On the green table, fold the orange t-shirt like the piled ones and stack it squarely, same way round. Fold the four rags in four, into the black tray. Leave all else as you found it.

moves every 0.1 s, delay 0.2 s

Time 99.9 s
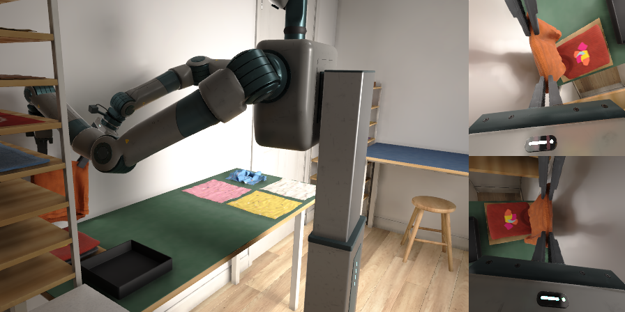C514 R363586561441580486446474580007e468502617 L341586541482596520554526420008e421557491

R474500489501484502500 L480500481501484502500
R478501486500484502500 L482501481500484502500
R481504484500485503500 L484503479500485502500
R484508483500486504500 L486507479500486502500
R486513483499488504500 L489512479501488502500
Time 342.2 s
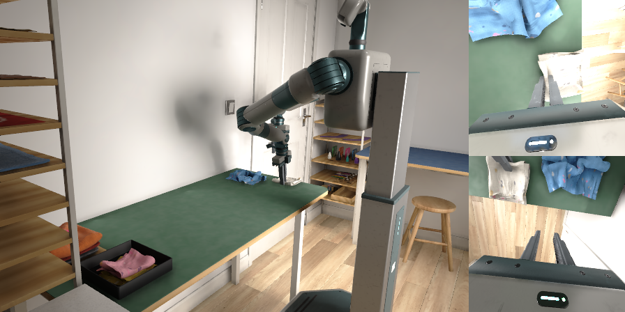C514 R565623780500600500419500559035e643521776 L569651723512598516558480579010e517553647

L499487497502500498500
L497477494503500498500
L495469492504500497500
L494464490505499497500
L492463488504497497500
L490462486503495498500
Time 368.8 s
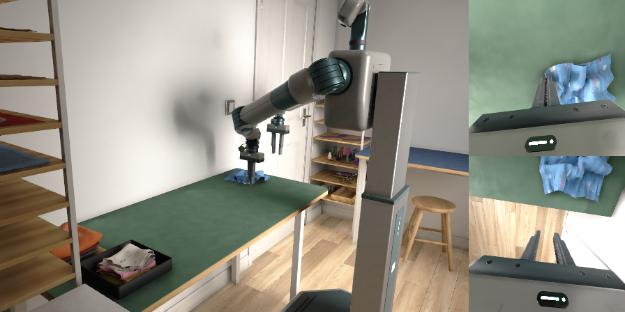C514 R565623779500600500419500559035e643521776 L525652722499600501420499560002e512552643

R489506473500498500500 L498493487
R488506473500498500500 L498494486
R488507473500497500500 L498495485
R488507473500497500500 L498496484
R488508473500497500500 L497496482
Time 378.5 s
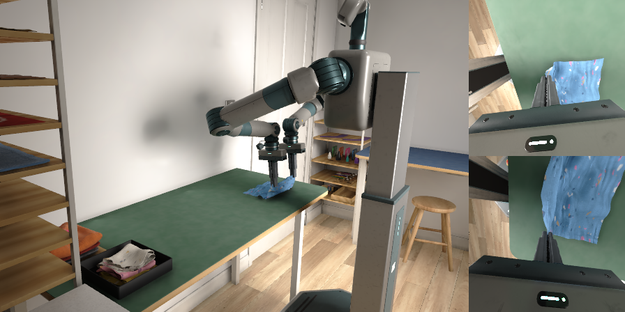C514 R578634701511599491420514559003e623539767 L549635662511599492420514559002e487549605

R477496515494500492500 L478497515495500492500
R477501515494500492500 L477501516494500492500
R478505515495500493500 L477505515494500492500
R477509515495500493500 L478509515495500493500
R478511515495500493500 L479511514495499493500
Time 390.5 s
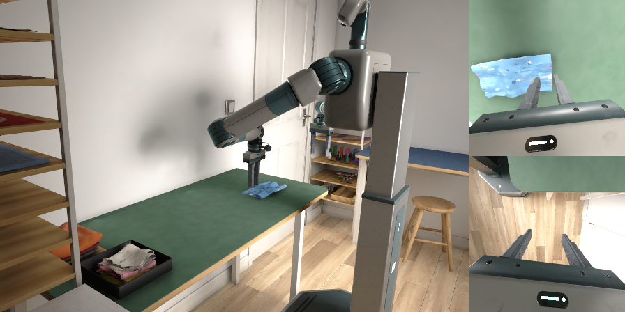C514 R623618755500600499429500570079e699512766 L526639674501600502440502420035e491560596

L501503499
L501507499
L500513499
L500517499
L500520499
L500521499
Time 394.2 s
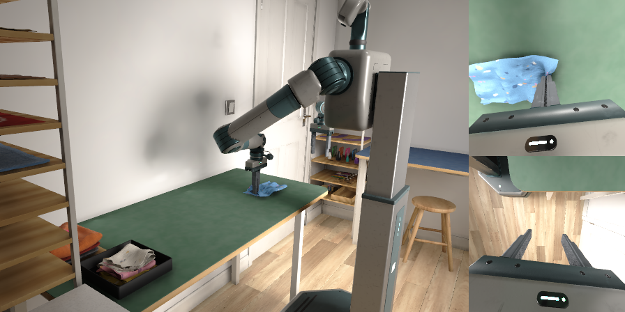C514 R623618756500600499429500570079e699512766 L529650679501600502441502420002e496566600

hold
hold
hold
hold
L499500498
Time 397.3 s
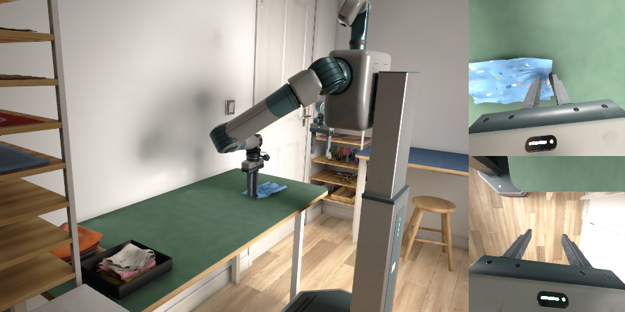C514 R623618755500600499429500570079e699512766 L524650672501600502441502420035e493565594

L501485500
L502486502500500500504
L505489504
L506491507
L506494507
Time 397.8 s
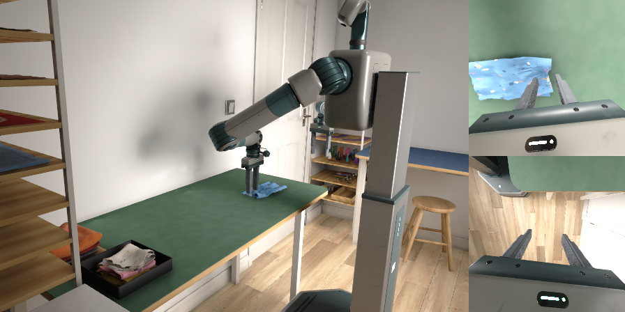C514 R623618755500600499429500570079e699512766 L524645672501600502441502420045e492563593

L505496506
L504497504
L502498502500500500503
hold
hold
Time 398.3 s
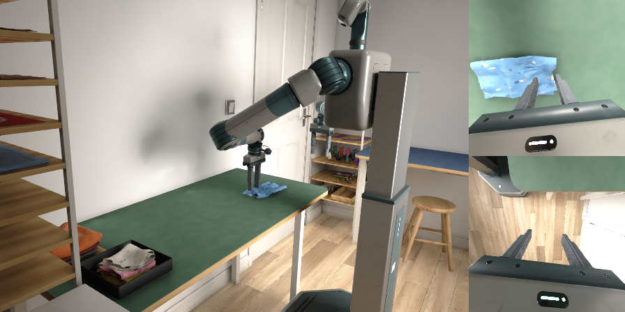C514 R623618756500600499429500570079e699512766 L526643675501600501441502420045e492563596

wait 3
L500501499
L499504500500500500503
L498509500
L497512501e502502504
L497514501
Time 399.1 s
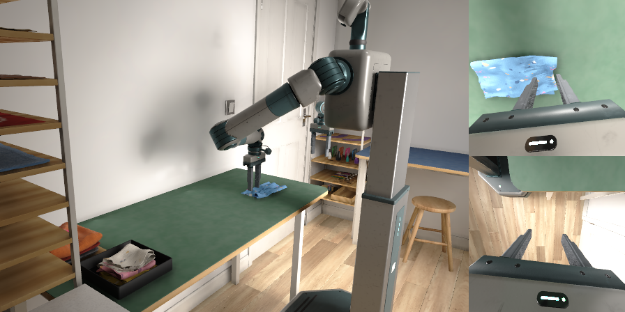C514 R623618755500600499429500570079e699512766 L526644675501600501441502420051e493563597

L498515501
L499514500
L500513499
L500510499
L500507499
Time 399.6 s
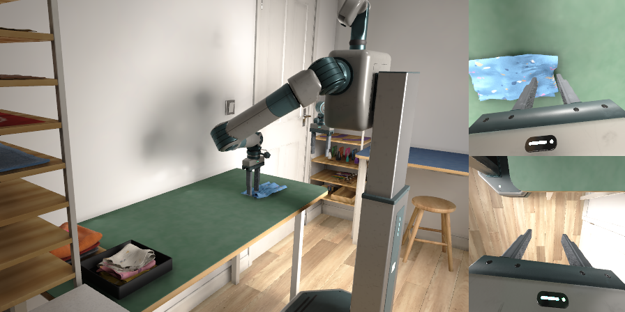C514 R623618755500600499429500570079e699512766 L525649676501600501441501420051e494564598

L500504499
hold
hold
L501501500500500500495
L502501501500500500489
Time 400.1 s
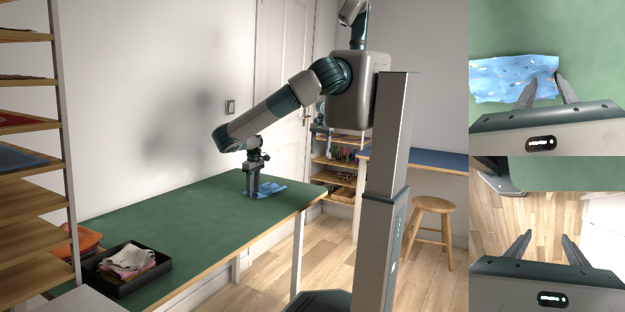C514 R623618755499600499429500570079e699512766 L525652676501600501441502420051e495565598

L503501502
L503501502500500501494
L504501503
L503501503500500501494
L504501504500500500500
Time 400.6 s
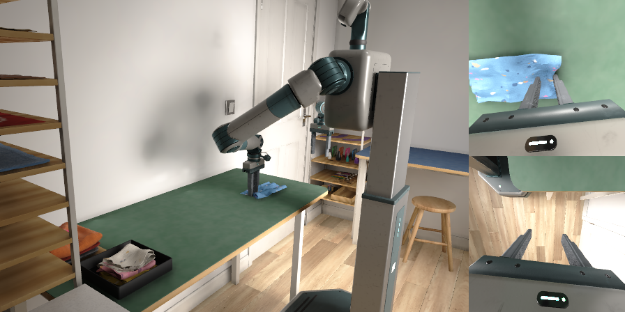C514 R623618755500600499429500570079e699512766 L526652677501600501441502420033e495566598

L504501504499500500494
L504501504
L504501503500500500495
L504501503
L504501503500500500494
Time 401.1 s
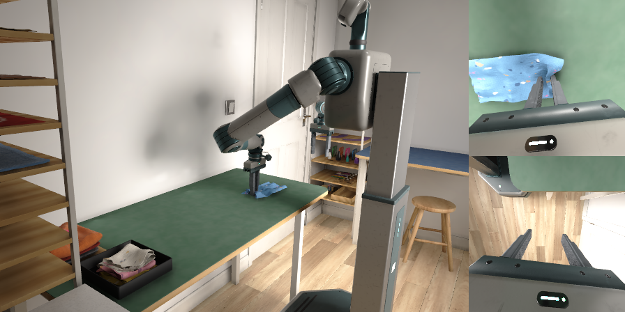C514 R623618755500600499429500570079e699512766 L527652679501600501440501420016e496566600

L504501504
L504501504500500500494
L504501504500500500494
L504501504
hold
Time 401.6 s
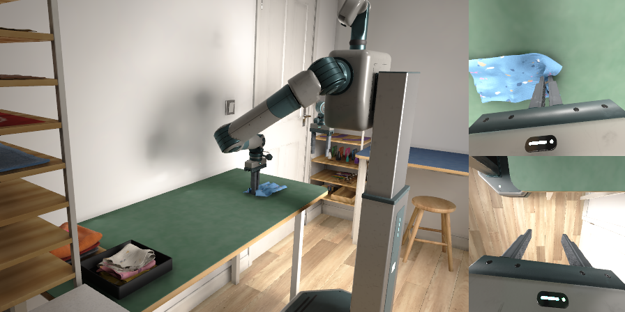C514 R623618755500600499429500570079e699512766 L528652680500600501440501420008e497566602

hold
hold
hold
L503497501
L504492503
L507485506
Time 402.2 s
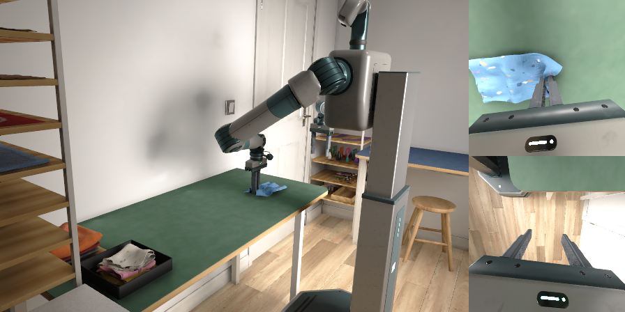C514 R623618755500600499429500570079e699512766 L529652681500600501440501420008e497567603

L508479509500501500500
L510475511e499489518
L511475512499502501500
L512475513498501502500
L513476513497501503500
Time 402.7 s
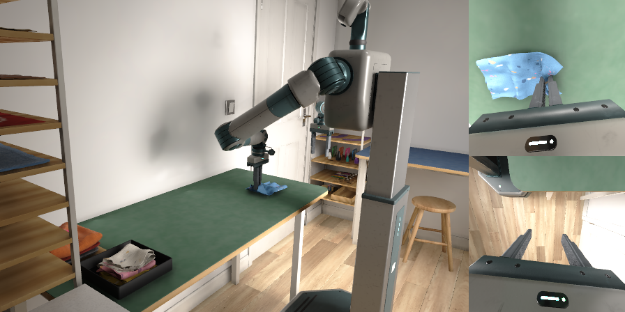C514 R623618756500600499429500570079e699512766 L532646684501600501440501420008e497565606

L514477515497502503500
L515480515496502503500
L516481517496502504500
L516484518495502504500
L517486519495502504500
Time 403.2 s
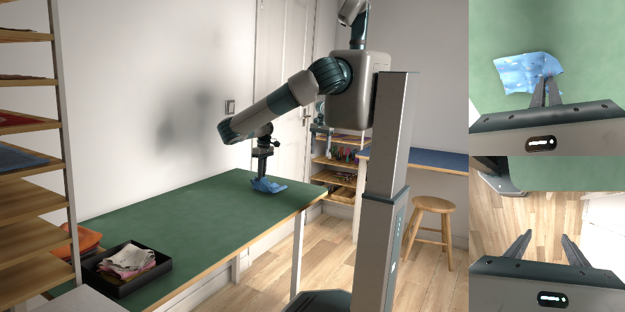C514 R623618756500600499429500570079e699512766 L537637690497600497438496421008e499561616

L518489519495503505500
L518494519495503505500
L519499520496503505500
L518504520496502505500e526497536
L518508520496502505500e528498534
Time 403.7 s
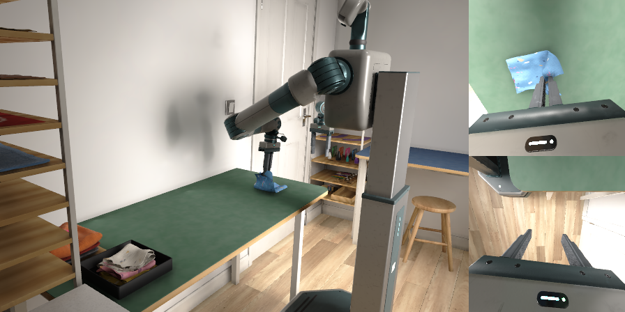C514 R623618756500600499429500570079e699512766 L543633697491599490436487424008e505559629

L518511519496502504500e529499533
L517513518496502504500
L516515517497502503500
L515516516498502503500
L514518515498501503500
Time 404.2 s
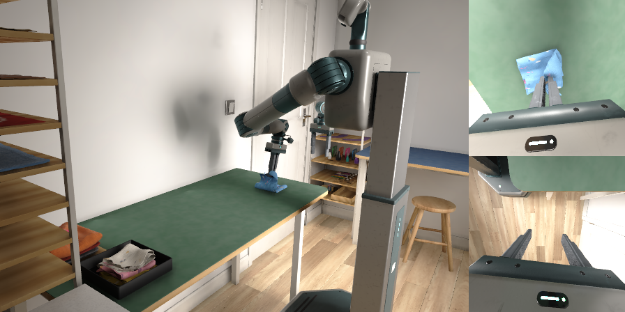C514 R623618756500600499429500570079e699512766 L550637705484598485435479427008e516558642

L514519514
L512519513499501502500
L511518511499501502500
L508516508499501502500
L506512505
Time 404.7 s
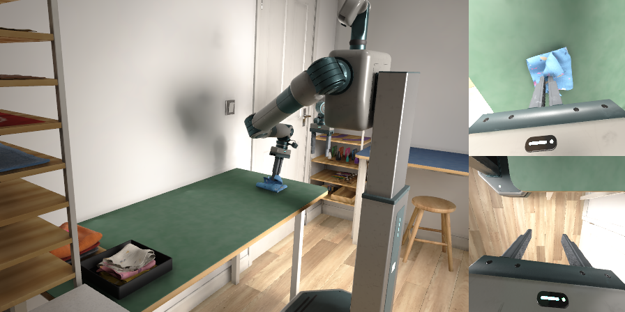C514 R623618756500600499429500570079e699512766 L556644711481597482435474429008e527560649

L503507503
hold
hold
hold
hold
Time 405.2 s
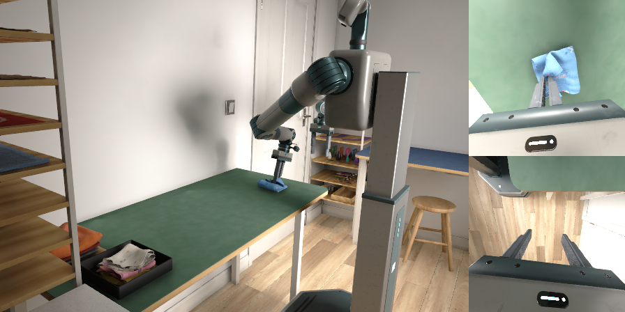C514 R623618755500600499429500570079e699512766 L557648713480596482435473429008e533562652

L502499500501500499505
L503499502502500497512
L504500503503500496500
L504500503503500495510
L504500503503500495500
L505499503503500495500
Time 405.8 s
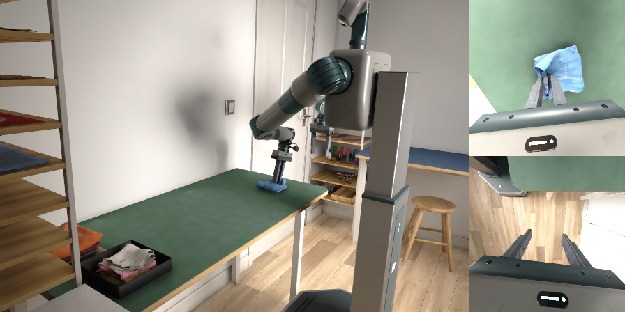C514 R623618756500600499429500570079e699512766 L558649714482597483434476429030e533562652

L506499505504500495500
L508498507505500495506
L511498511507500494500
L514496514509500493500
L515494516509500492500e496500497
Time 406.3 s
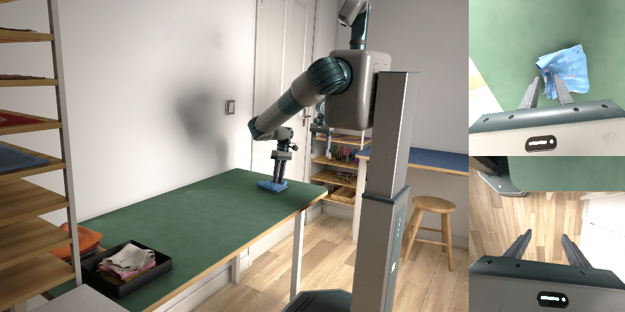C514 R623618755500600499429500570079e699512766 L560649716489599488433484428036e531563650

L515491516509500492496
L511486511
L507482506504500496496
L503479502503500498500
L501479500
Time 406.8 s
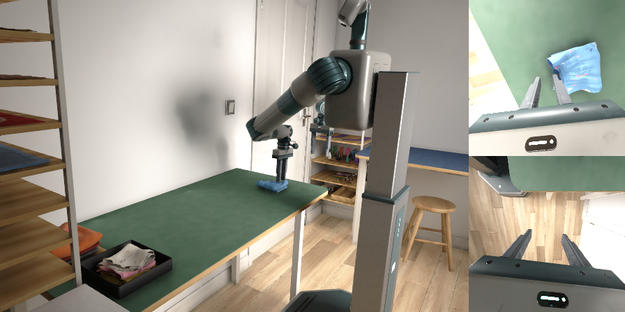C514 R623618755500600499429500570079e699512766 L566646722498600498432497427029e529563648

L499480497501500499500
L497482494501500499495
L493484491
L491485489
L488486486500500500500
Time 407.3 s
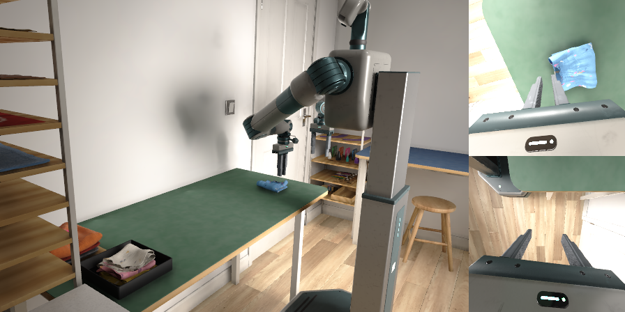C514 R623618756499600499429500570079e699512766 L566639722500600500432500427024e526561647

L486487483500500500496
L485490482
L486492482
L488494484
L491496487
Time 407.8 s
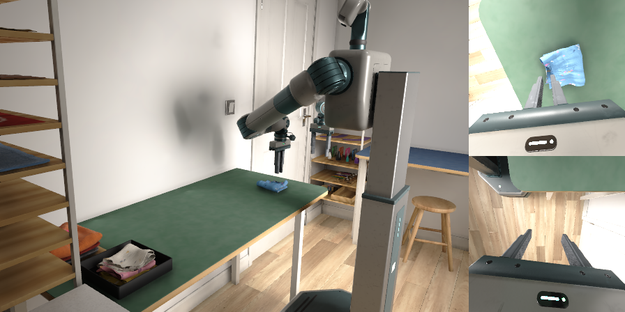C514 R623618755499600499429500570079e699512766 L561634717500600501432501427020e519560643

hold
L497498495
Le499496502
hold
hold
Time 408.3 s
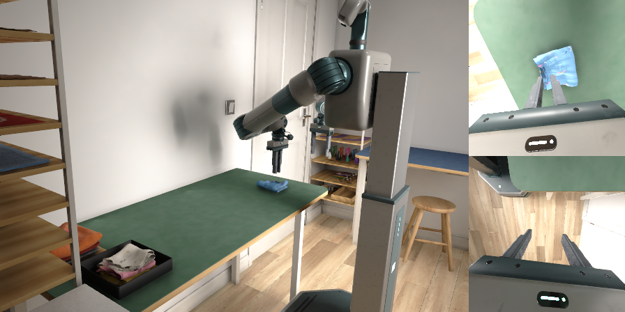C514 R623618755500600499429500570079e699512766 L558633713500600501432501427020e515560639

hold
L501501494500499500497
L501504489501499499493
L501508482502498499500
L501512477502497498496
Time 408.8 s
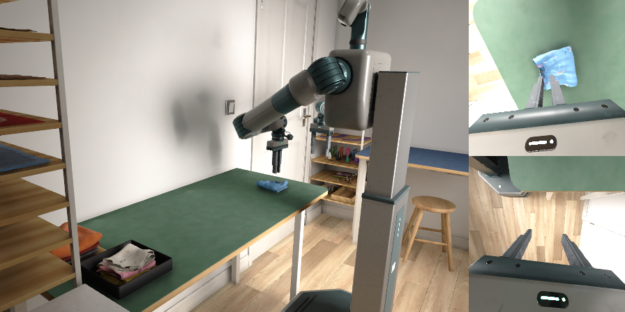C514 R623618756500600499429500570079e699512766 L558633713500600500432500427013e514559639

L502515476503496498500
L501517478503496498500
L501518483503496498500
L501520487502497498500
L501521492502498498500
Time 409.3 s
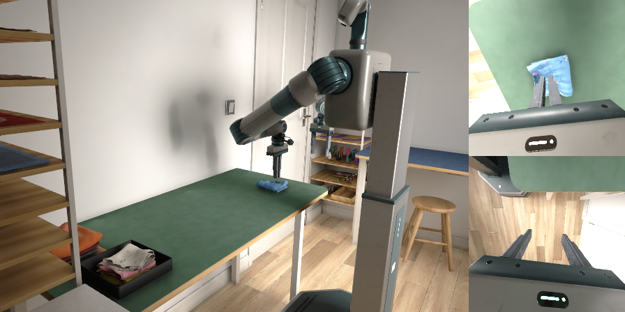C514 R623618755500600499429500570079e699512766 L558638705502600504435504424008e511564631

L501522495501499499503
L501522498501499499503
L500520499501500500503
L500517499500500500495
L501513499500500500504
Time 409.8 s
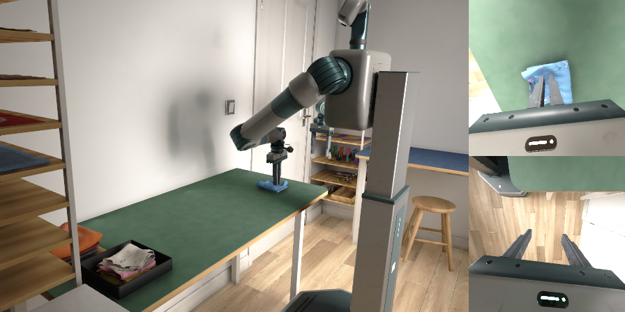C514 R623618755500600499429500570079e699512766 L558647703504600505437507422011e512569626

L502508501e504501505
L504504503500500500512
L505501505
L506501505500500501512
L507501507
